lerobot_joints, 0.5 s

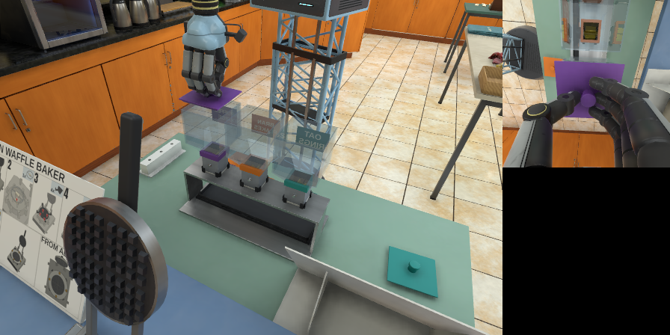R joints -30 39 -14 111 16 33 -11, 643 196 420, -1 -1 -100, 96 27 -1, 22, tips 0 -21 176, 30 13 177, 0 24 179, -30 16 177. Torso joints 784. Camera 1123 800 732, -58 -54 -61, -69 72 2
{"j1.pos": -29.7, "j2.pos": 39.1, "j3.pos": -14.0, "j4.pos": 110.7, "j5.pos": 16.1, "j6.pos": 32.8, "j7.pos": -10.6, "grip.pos": 14, "thumb_x.pos": 0.0, "thumb_y.pos": -20.8, "thumb_z.pos": 175.6, "index_x.pos": 30.3, "index_y.pos": 13.4, "index_z.pos": 176.6, "middle_x.pos": 0.0, "middle_y.pos": 24.2, "middle_z.pos": 178.9, "ring_x.pos": -30.3, "ring_y.pos": 16.1, "ring_z.pos": 176.6, "t1.pos": 784.3}

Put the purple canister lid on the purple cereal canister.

{"j1.pos": -29.3, "j2.pos": 39.9, "j3.pos": -13.5, "j4.pos": 110.9, "j5.pos": 16.4, "j6.pos": 31.2, "j7.pos": -10.9, "grip.pos": 4, "thumb_x.pos": 0.0, "thumb_y.pos": -14.9, "thumb_z.pos": 173.6, "index_x.pos": 30.3, "index_y.pos": 13.7, "index_z.pos": 176.5, "middle_x.pos": 0.0, "middle_y.pos": 13.7, "middle_z.pos": 175.9, "ring_x.pos": -30.3, "ring_y.pos": 16.4, "ring_z.pos": 176.5, "t1.pos": 784.4}
